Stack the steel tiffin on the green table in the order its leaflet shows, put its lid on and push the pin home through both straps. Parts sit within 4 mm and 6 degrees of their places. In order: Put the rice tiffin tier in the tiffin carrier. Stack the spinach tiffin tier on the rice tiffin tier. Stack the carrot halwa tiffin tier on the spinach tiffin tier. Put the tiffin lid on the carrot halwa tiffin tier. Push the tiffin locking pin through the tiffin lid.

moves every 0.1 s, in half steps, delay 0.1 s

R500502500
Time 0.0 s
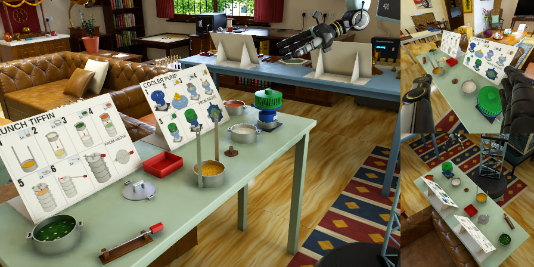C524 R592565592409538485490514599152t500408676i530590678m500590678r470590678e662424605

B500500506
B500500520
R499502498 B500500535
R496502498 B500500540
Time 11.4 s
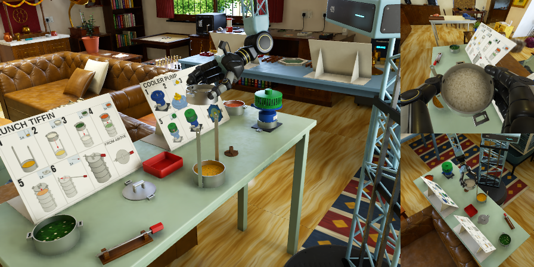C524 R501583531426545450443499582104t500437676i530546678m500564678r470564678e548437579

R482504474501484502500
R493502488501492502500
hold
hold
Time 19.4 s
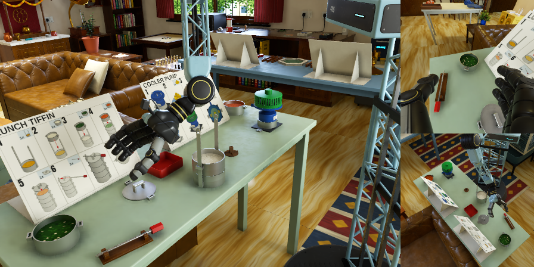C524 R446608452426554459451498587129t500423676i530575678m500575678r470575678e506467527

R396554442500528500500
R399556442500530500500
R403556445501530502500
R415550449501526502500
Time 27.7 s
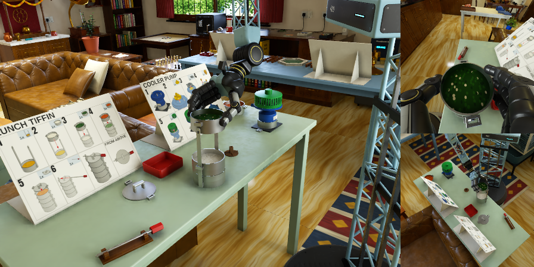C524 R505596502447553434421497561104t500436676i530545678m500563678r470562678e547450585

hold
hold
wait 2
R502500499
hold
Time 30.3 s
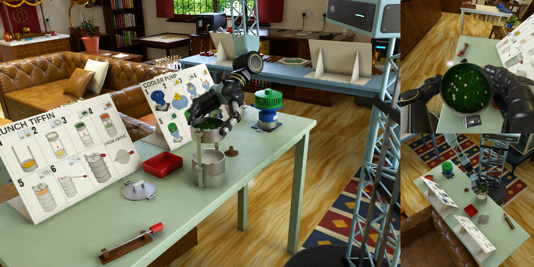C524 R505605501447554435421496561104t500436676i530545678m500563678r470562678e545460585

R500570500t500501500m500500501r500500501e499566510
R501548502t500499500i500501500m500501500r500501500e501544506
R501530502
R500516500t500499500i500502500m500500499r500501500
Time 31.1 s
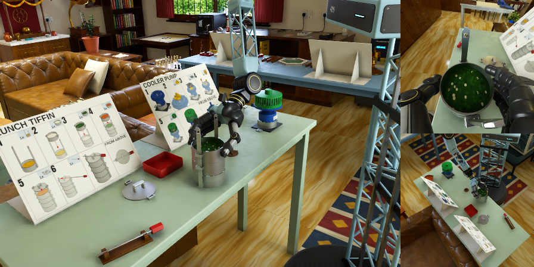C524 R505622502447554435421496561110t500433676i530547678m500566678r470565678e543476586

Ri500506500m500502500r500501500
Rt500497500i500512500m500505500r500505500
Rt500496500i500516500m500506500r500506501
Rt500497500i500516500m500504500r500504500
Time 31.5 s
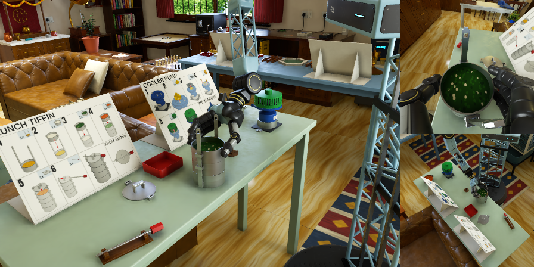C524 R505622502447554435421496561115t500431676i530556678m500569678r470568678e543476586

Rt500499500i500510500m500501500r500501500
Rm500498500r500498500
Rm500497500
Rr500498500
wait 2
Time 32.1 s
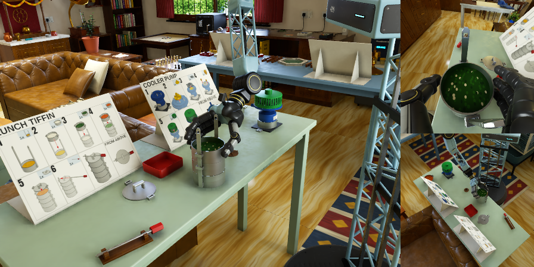C524 R505622502447554435421496561116t500430676i530568678m500569678r470569678e543476586

R508494509t500496500i500505500m500503500r500504500
R515488521t500493500i500507500m500506500r500506500
R528480546500502500500
R537474569500504500500
R543474593500508500500
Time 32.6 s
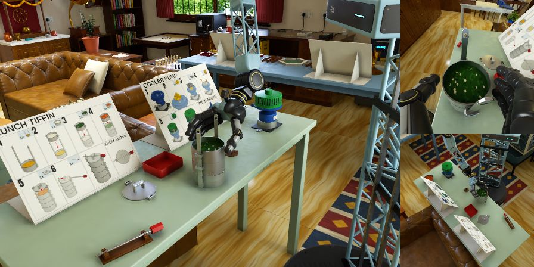C524 R508619506446554435421496562126t500425676i530574678m500574678r470574678e546473589

R545480611500510500500
R541486620500514500500
R536490623500516500500
R532496624500518500500e563474534
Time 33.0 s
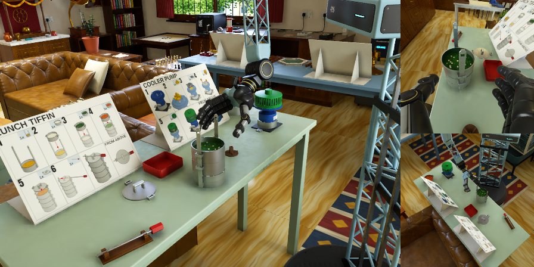C524 R517614528442554440426496567128t500423676i530574678m500575678r470574678e558464596

R527498624500520500500e561480531
R525498625500522500500e559484527
R523500625502522499500e554486523
R521502626502524499500e550488521
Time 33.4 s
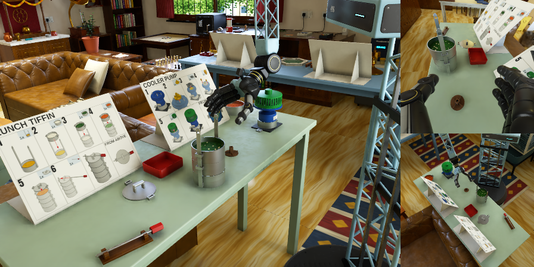C524 R523613555434555448436496577129t500423676i530575678m500575678r470574678e570461602

R521504626502526499500e549490519
R520502624500526500500e549494519
R519502627502526499500e548496517
R519504627502526499500e544496515
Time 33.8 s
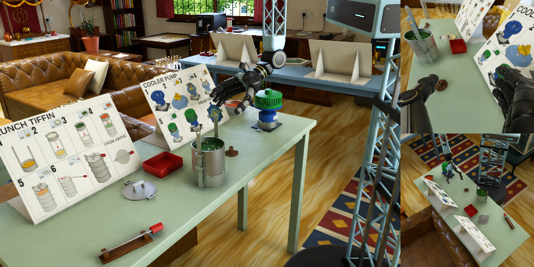C524 R527613581427556461451496587129t500423676i530575678m500575678r470574678e580459606

R518506625502528499500e542502514
R520508624501528497500e539504514
R523510625502528496500
R524514624502528496500
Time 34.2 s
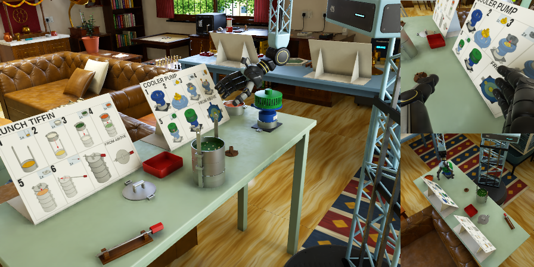C524 R531613608421557475468496595129t500423676i530575678m500575678r470574678e589460610

R525518621503530498500
R527526620502532499500
R530534618502532499500e540538515
R531544612502534499500
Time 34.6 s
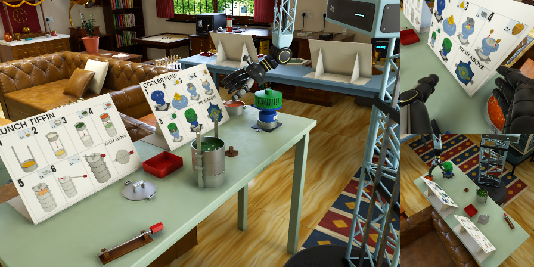C524 R536617635419558492488496599129t500423676i530575678m500575678r470574678e595465612

R532550605501536502500
R526548585501532502500
R521542565502526503500
R512528539503516501500
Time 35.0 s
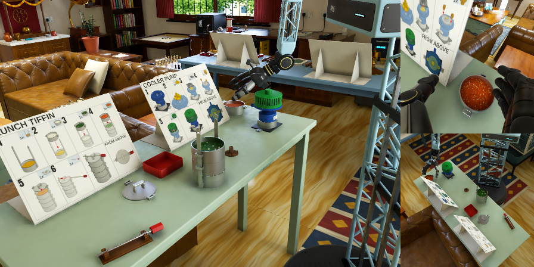C524 R543626657419558510510497599129t500423676i530575678m500575678r470574678e602476615

R506518517503510501500
R501508506
hold
R500502500
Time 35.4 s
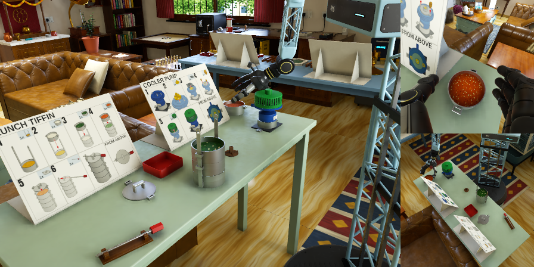C524 R544629663420557518518496598129t500423676i530575678m500575678r470574678e605481615

hold
hold
hold
hold
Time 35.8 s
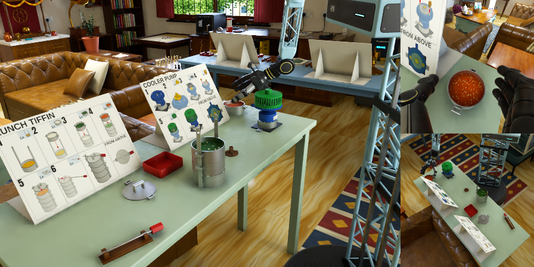C524 R544629663420557518519495598129t500423676i530575678m500575678r470574678e605481615

R492516502
R486530504
R484548505
R487554506502502499500t500504500i500499500m500499500r500498500
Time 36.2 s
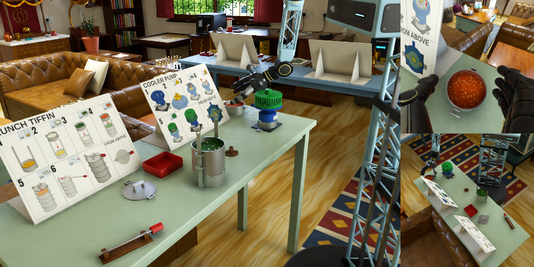C524 R543633663420557518518495598129t500423676i530575678m500575678r470574678e604484615

R491554501t500508500i500495500m500496500r500495500
R496542500t500511500i500492500m500492500r500492500
R500530500t500510500i500490500m500490500r500490500e507528500
R502522499t500507500i500489500m500489500r500489500
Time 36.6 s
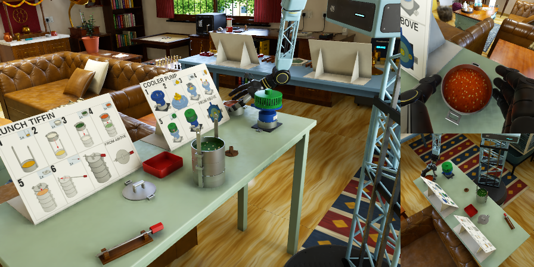C524 R541643664420557518519495598115t500431676i530569678m500570678r470569678e602494615

R502514499t500505500i500488500m500489500r500488500
Rt500495500i500501500m500501500r500500501
Rt500505502i500499501m500497501r500497501
Rt500517502i500496501m500493501r500493501
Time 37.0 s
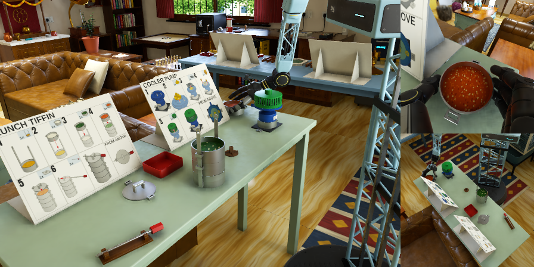C524 R541645664420557519519494598109t500431676i530561678m500564678r470562678e603497615

Rt500522501i500490501m500489501r500489501
Ri500492500m500489500r500488500
R499504498t500523498i500490499m500482499r500482499
R499496498t500524498i500492498m500481499r500481499
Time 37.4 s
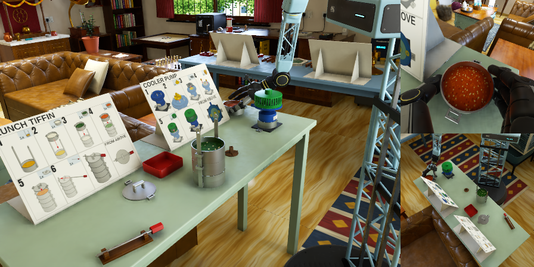C524 R541645664420557519519494598105t500436677i530553679m500564678r470563678e603496615

R499484498i500493499m500480499r500480499
R500458496498496501500
R503432489500494500500
R506408471500488500500
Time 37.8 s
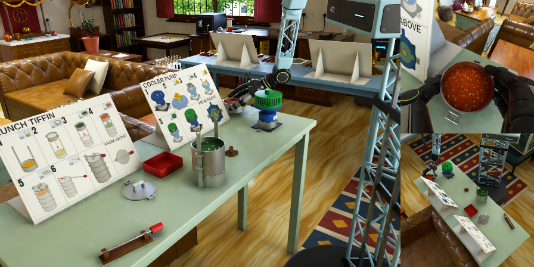C524 R541639663420557518518495598104t500436676i530545678m500563678r470562678e603493615

R506396452500482500500
R507396435498474501500
R506404421498468501500e495400489
R503414409498466501500
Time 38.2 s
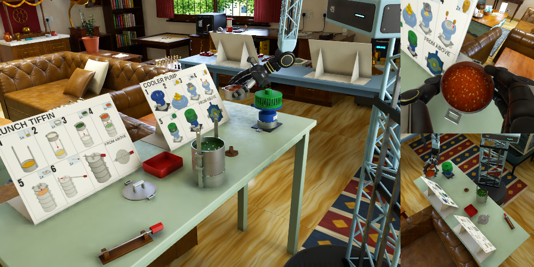C524 R543619652418557507504495600104t500436676i530545678m500563678r470562678e602472614

R499422402498464501500
R493432394498462501500
R487442391498460501500
R480450388498462501500e468446478
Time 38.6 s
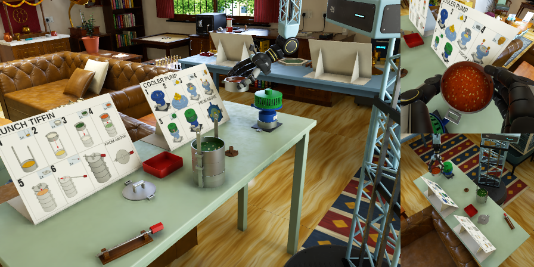C524 R542603631419557487480495598104t500436676i530545678m500563678r470562678e598454611

R472456386498464501500e464450475
R467462384498464501500e455456473
R459468384498464501500e449460470
R455472385500466500500e445464468
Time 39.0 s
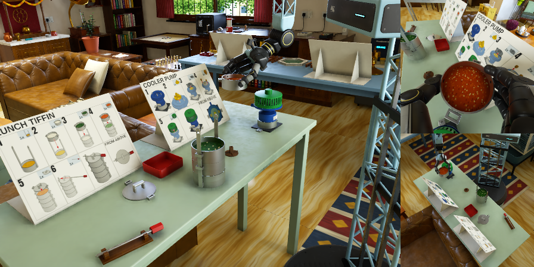C524 R536594607425557467456495590104t500436676i530545678m500563678r470562678e590444606

R454476383500468500500e444468466
R451478382498470501500e441472466
R449480383498470501500e440476464
R449482386500470500500e437476459
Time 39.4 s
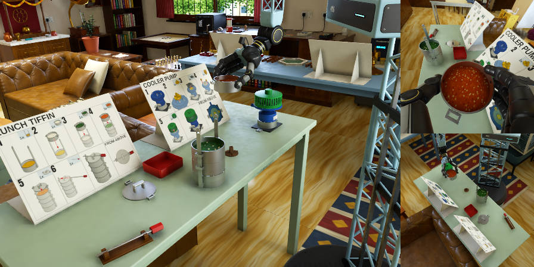C524 R527589583433556451438495578104t500436676i530545678m500563678r470562678e579437599

R449484386500470500500e439478458
R452482384498472501500e441478457
R455482385497472499500e440478452
R458482382499470498500e440478448
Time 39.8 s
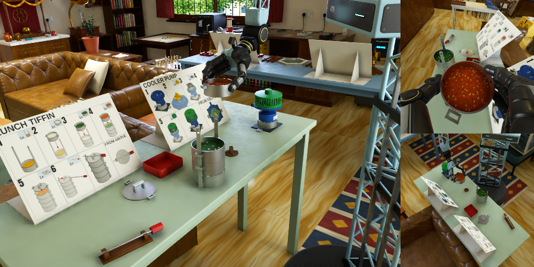C524 R516586559445556438423495564104t500436676i530545678m500563678r470562678e566433591

R460482381500468500500e438480444
R462484380500468500500e440482445
R463488382500468500500
R462492380500468500500
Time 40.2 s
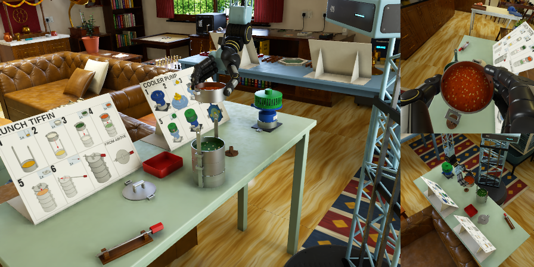C524 R508582534460556428411495545104t500436676i530545678m500563678r470562678e553430580

R462496380498470501500
R461502383498470501500e438504437
R465506393500472500500e443506439
R470506413500476500500e452506445
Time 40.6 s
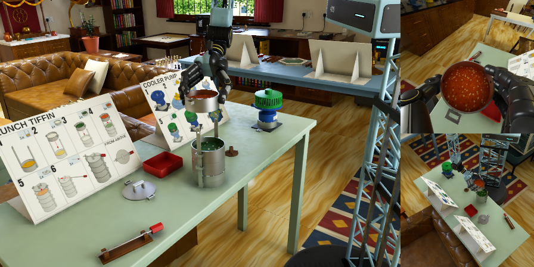C524 R501582509477556420403495524104t500436676i530545678m500563678r470562678e539430566

R478506434500482500500
R486504462500490500500
R494502483500496500500
R498502497
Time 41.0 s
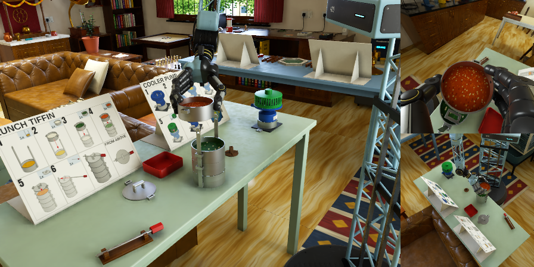C524 R496583497487556418401495513104t500436676i530545678m500563678r470562678e531432557

hold
R500500500
hold
hold
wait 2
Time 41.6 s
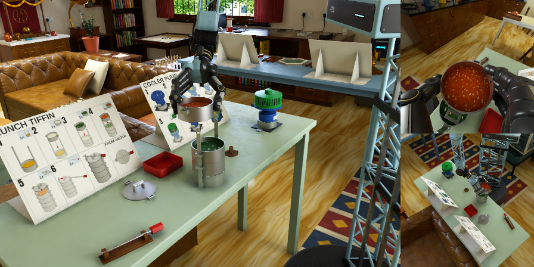C524 R496583496487556418401495513104t500436676i530545678m500563678r470562678e530432556

R514500508501498502500
R528502518
R540506527
R545512531
R532524522e512516528
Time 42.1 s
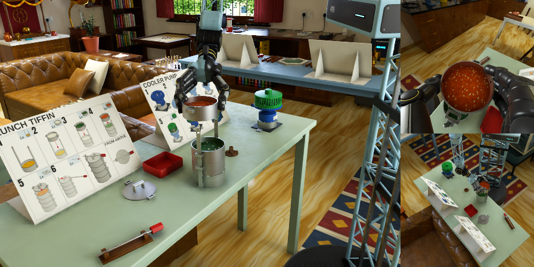C524 R501584499487556418401494512104t500436676i530545678m500563678r470562678e532432558

R515534509
R504544502
R500548500
R500538500
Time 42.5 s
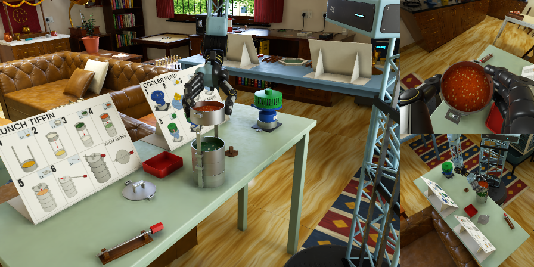C524 R506590502487556418401494512104t500436676i530545678m500563678r470562678e532438563

R501526502501500502500
R501514502
R500508500
R500502500
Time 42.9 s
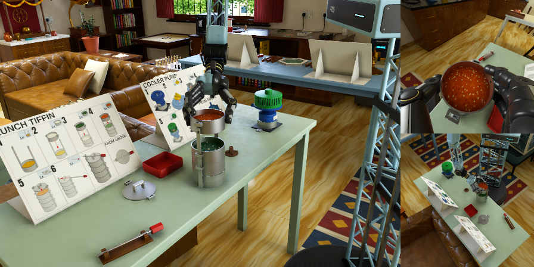C524 R506596502487556418401494512104t500436676i530545678m500563678r470562678e531444564

hold
hold
R500500500
R497500499502498499500
R496502500
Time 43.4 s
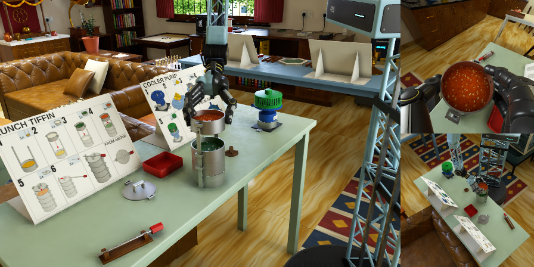C524 R506596502487556419401494512104t500436676i530545678m500563678r470562678e531444564

R498506501
R501508502499500498500
R501508502
R500508500
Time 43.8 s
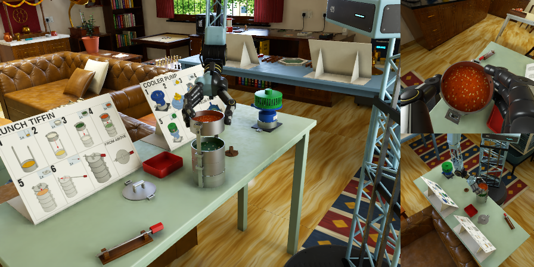C524 R505597503488557419401495511104t500436676i530545678m500563678r470562678e530444563

R502510499
R502510499
hold
hold
